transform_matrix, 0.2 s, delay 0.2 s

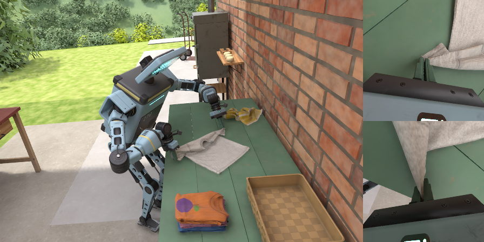R 381 -189 811, 20 9 -98, 94 -29 17, 3. L 506 272 814, 43 -25 -87, -44 -90 4, 3. Base. Camera 1122 -1291 1717, -46 76 -45, 87 48 -9
right matrix: 0.267 0.943 0.198 0.381 0.954 -0.288 0.085 -0.189 0.137 0.166 -0.977 0.811; gripper: 0.003
left matrix: 0.788 -0.442 0.430 0.506 -0.367 -0.896 -0.250 0.272 0.495 0.039 -0.868 0.814; gripper: 0.003
base: 0.000 0.000 0.000

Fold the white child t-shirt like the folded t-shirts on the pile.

right matrix: 0.268 0.945 0.189 0.381 0.954 -0.288 0.086 -0.190 0.135 0.157 -0.978 0.811; gripper: 0.020
left matrix: 0.787 -0.442 0.430 0.506 -0.368 -0.896 -0.248 0.272 0.495 0.037 -0.868 0.814; gripper: 0.020
